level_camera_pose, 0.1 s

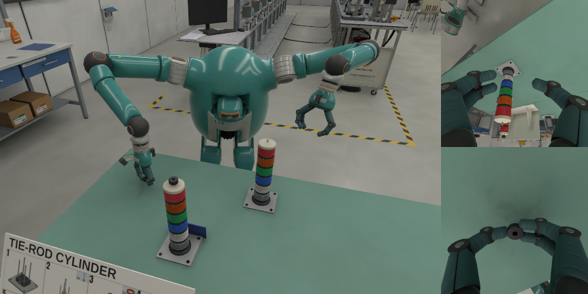R -279 717 872, -1 100 -1, -58 0 82, 16, tips 0 -18 129, 12 14 130, -12 15 131. L 322 509 899, -26 94 -22, 64 0 -77, 55, tips 0 36 134, 12 -36 135, -12 -35 135. Base. Camera 746, 0 54 84, 100 -1 0
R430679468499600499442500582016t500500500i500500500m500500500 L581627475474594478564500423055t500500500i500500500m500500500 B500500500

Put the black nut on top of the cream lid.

R438670467499600499423500564001t500505497i500496499m500494498
